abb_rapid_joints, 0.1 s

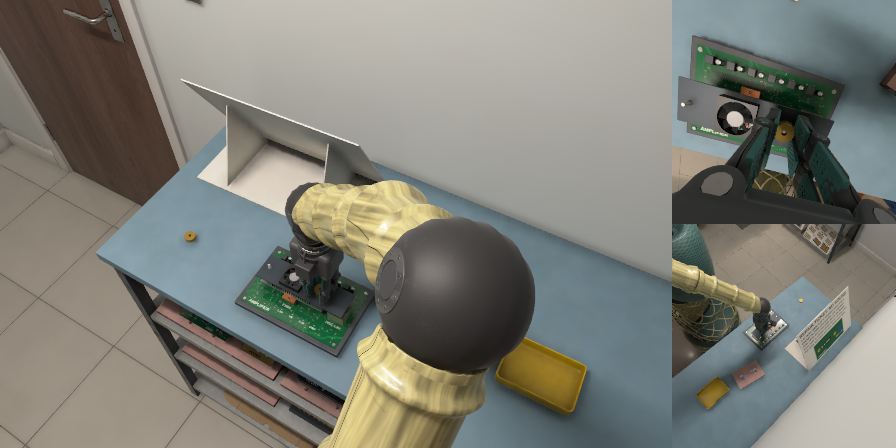R joints 150 14 22 114 -33 -46 54, 657 -132 84, -1 0 -100, -30 -95 1, 21. Torso joints 522. Base. Camera 129 -306 997, 59 15 -79, 22 -98 -3
MoveAbsJ [149.6,14.1,21.9,114.4,-32.6,-45.9,54.5], vmax, fine, tool0;
g_MoveTo 21.0;
Set_torso [522.0];
Set_base [0.0,0.0,0.0];

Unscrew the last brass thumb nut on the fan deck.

MoveAbsJ [147.5,18.6,26.1,114.4,-39.7,-48.9,37.9], vmax, fine, tool0;
g_MoveTo 16.5;
Set_base [0.1,0.0,0.0];
